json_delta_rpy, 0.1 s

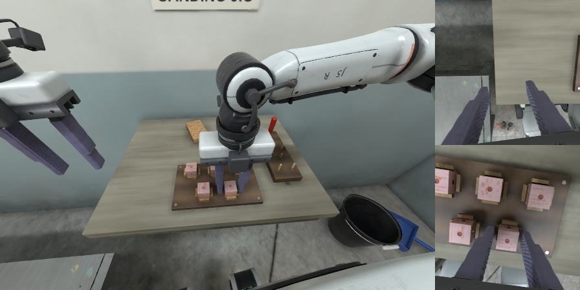R 331 -89 37, 0 0 -100, -13 -99 0, 42. L 389 218 138, 0 0 -100, 0 -100 0, 57. Base. Head -12 44. Camera 150 -17 369, 70 -15 -69, -21 -98 0

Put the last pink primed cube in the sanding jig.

{"right": {"grip": 0.36}}
